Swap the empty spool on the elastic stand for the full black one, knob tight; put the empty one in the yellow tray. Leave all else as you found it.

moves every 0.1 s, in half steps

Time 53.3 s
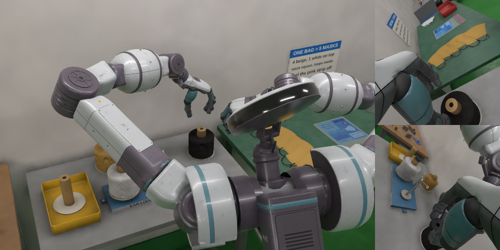C533 R548713575482595525403479513022t521535653i534576655m509579655e694689569 L519722619499600501411500454061t521483653i533402654m509401654e424647520

L513502511498502498500e502526522
Le498510506
hold
hold
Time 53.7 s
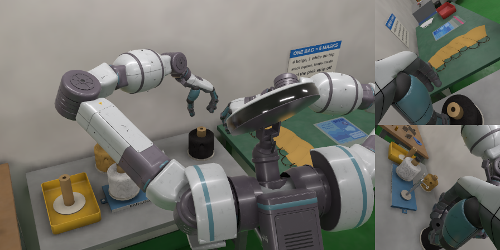C533 R547713574482595525403479513022t521535653i534576655m509579655e694689569 L521722620500600500411500455061t521483653i533402654m509401654e424651523

L502512500
L502526500
L502546500
L502558502
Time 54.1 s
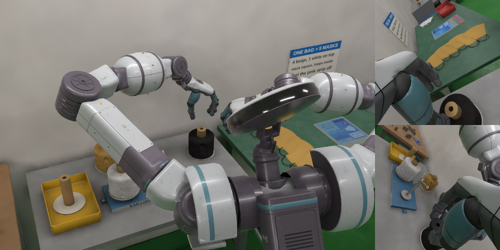C533 R547713575482595525403478513022t521535653i534576655m509579655e694689569 L521727620500600500411500455061t521483653i533402654m509401654e424652524

L504566500
L504566500
L504560500
L502552500
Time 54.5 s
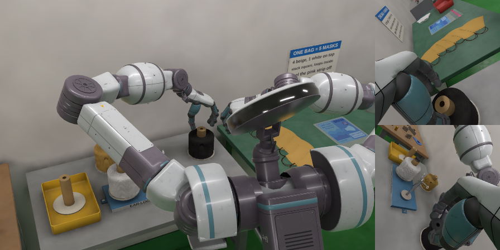C533 R547713575482595525403479513022t521535653i534576655m509579655e694689569 L522740620500600500411500455061t521483653i533402654m509401654e424657527

L500540500
L500528500
L500516498
hold
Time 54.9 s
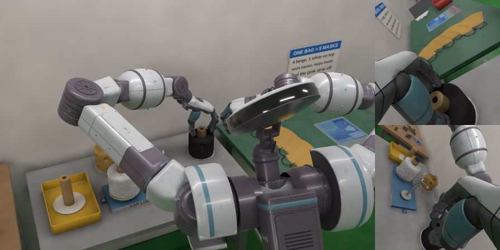C533 R547713575482595525403479513022t521535653i534576655m509579655e694689569 L522746620500600500411500455061t521483653i533402654m509401654e424660528

L500498500
hold
hold
hold
Rt504513497m500495498 Lt500496500i500503500m500504500
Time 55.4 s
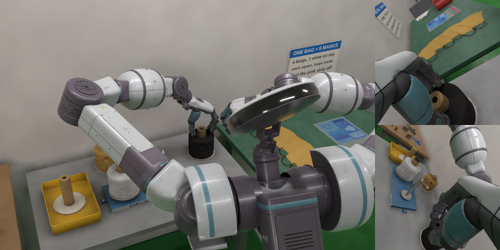C533 R547713575482595525403478513022t521535653i534576655m509579655e694689569 L522746620500600500411500455061t521483653i533402654m509401654e424660528

Lt500494500i500505500m500505500
Lm500505500
Lt500496500i500504500m500505500
Lt500496500i500504500m500505500
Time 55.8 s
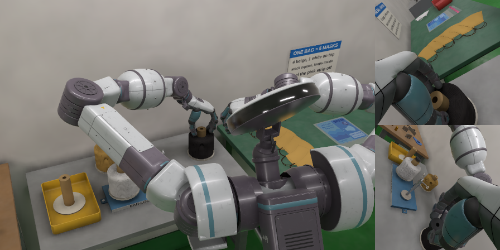C533 R547713575482595525403478513022t523535654i534576655m509578654e694689569 L522746620500600500411500455050t521477653i533407654m509407654e424660528

Li500504500m500505500
Rt502514496 Lt500496500i500504500m500505500
Rt502515496 Lt500496500i500504500m500505500
Ri498490497 Lt500496500i500504500m500505500
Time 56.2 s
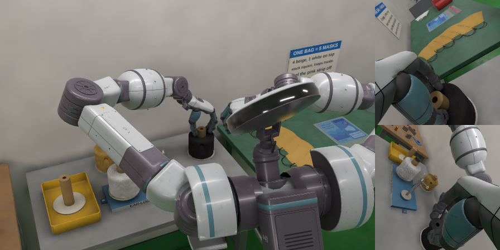C533 R547713575482595525403478513022t522535653i534576655m509579654e694689569 L522746620500600500411500455040t522473653i533412654m509413654e424660528

Rm500495498 Lt500496500i500504500m500505500
Lt500495500i500504500m500505500
Lt500501500i500504500m500505500
Lt500501500i500504500m500505500
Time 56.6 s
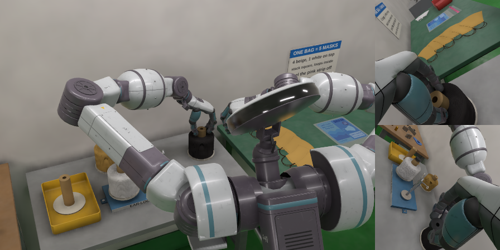C533 R547713574482595525403478513022t522535653i534576655m509579654e694689569 L522746620500600500411500455033t522471654i533417654m509419655e424660528

Li500504501m499500500
Li500504500m500499499
Li500505500
Li500506500
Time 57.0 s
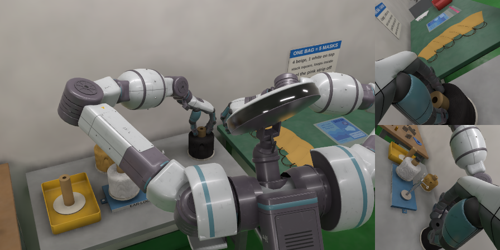C533 R547713575482595525403478513022t522535653i534576655m509579654e694689569 L522746620500600500411500455032t522472654i533421655m509418654e424660528

Lt500497500i500501500
Lt500490498i499503498m500503499
Lt501485497i499505497m499506498
L500496500t501488497i499505498
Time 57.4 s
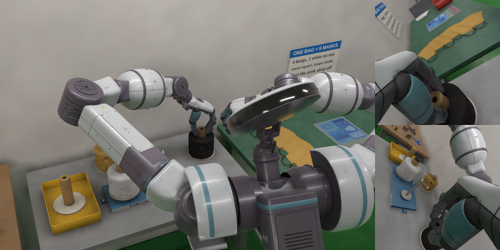C533 R547713575482595525403478513022t522535653i534576655m509579654e694689569 L522746620500600500411500455029t521470653i533422654m509419654e424660528

L500488502t501487497i499507498
L502470502t501485497i499508498m500507498
L500450500t501483496i499509497m500508497
L500426498t501481495i499510497m500509497
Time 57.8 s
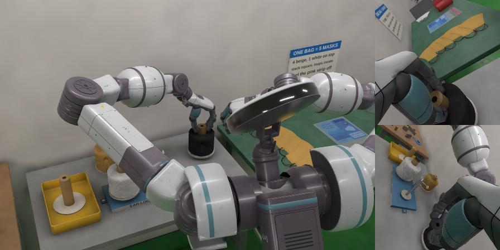C533 R547713575482595525403479513022t522535653i534576655m509579654e694689569 L522741620500600500411500455027t522469653i534423654m509419654e424658527

L500410498t501479494i498511496m499510496
L502400500t501478494i498511497m499511496
L500400498
L500398500
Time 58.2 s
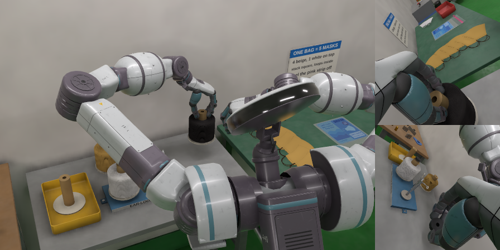C533 R547713575482595525403478513022t522535653i534576655m509579654e694689569 L522723620500600500411500455027t522468653i534423654m508419654e424651524

L500396500
Rt501515496 L495400492
L489404483
L473424462500498500500
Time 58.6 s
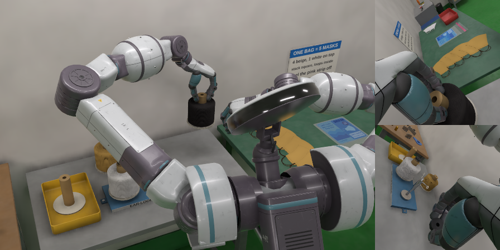C533 R547713575482595525403478513022t522535653i534576655m509579654e694689569 L521703618500600500411500455027t522468653i533423654m508420654e425645520

L455452439500494500500
L440484422500494500500
L436498419500494500500
L438506419498494500500
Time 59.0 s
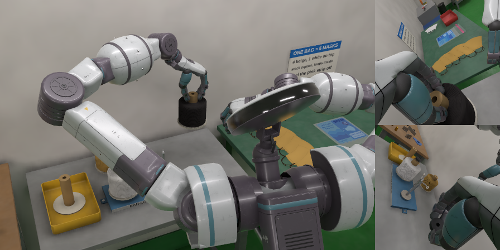C533 R547713574482595525403478513022t521535653i534576655m509579654e694689569 L510697604500600501412501452027t521468653i533423654m508419654e415645504

L440506418498494500500
L439508416498494500500
L437506417498494500500
L438506419498494500500
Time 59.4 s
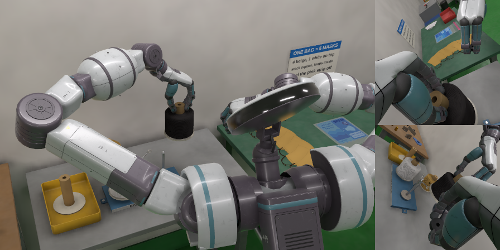C533 R547713575482595525403478513022t521535653i534576655m509579654e694689569 L497699588500600500415500448027t521468653i533423654m508420654e405651485

L440506420500496500500
L446506428500496500500
L453504439498496500500
L466502454
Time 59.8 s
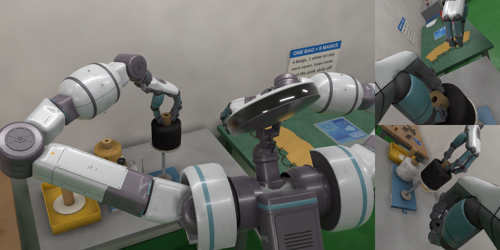C533 R547713574482595525403478513022t521535653i534576655m509579654e694689569 L486700573501600501417501445027t521468653i533423654m508420654e398661467

L478502470498498502500
L489500485
hold
hold
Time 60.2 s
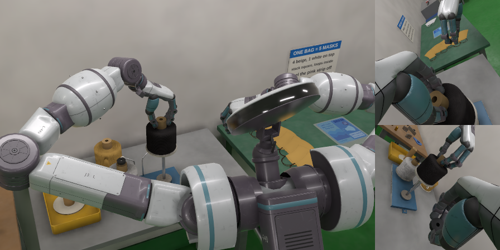C533 R547713575482595525403478513022t521535653i534576655m509579654e694689569 L483701569500600501417500444027t521468653i533423654m508420654e396665463

hold
L504498502
L506500502
L506506502
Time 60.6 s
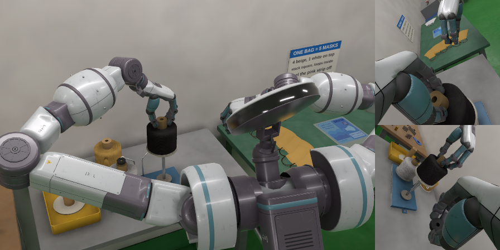C533 R547713575482595525403479513022t521535653i534576655m509579654e694689569 L483701569500600500417500444027t521468653i533423654m508420654e397664463

L504510500
L500510500
L500508500
L500506500
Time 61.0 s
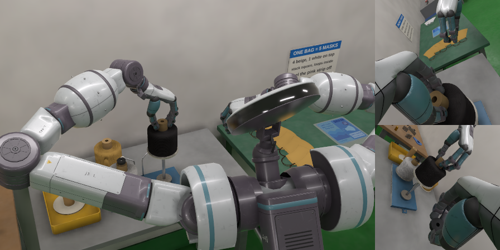C533 R547713575482595525403479513022t521535653i534576655m509579654e694689569 L484704569500600500417500444027t521468653i533423654m508420654e396665464

L500504500
L500502500
hold
hold
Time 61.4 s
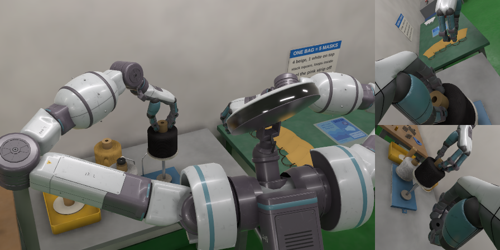C533 R547713575482595525403479513022t521535653i534576655m509579654e694689569 L484705569500600500417500444027t521468653i533423654m508420654e396665464

hold
L500506498
L498520498
Rt503515496 L498538498t500478494m500511495
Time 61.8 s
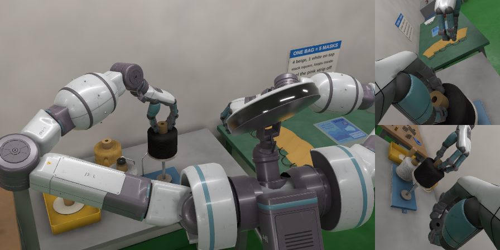C533 R547713575482595525403478513022t521535653i534576655m509579654e694689569 L483707569500600500417500444027t521468653i533423654m508420654e396666463

L498552500
L498566500
L498574500
L500578498
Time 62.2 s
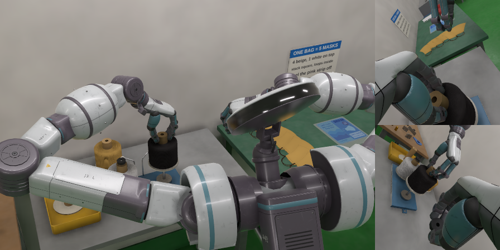C533 R547713575482595525403478513022t522535653i534576655m509579654e694689569 L483720569500600500417500444027t521468653i534423654m509419654e395670463

L500578498
L500570500
L500558500
L500540500
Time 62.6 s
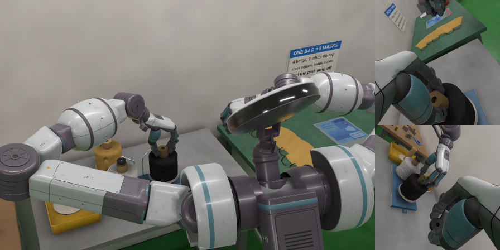C533 R547713575482595525403479513022t522535653i534576655m509579654e694689569 L483734569500600500417500444027t521468653i534423654m509419654e394674463

L500524500
L500510500
hold
hold
Lt501483496i499507498m500509497
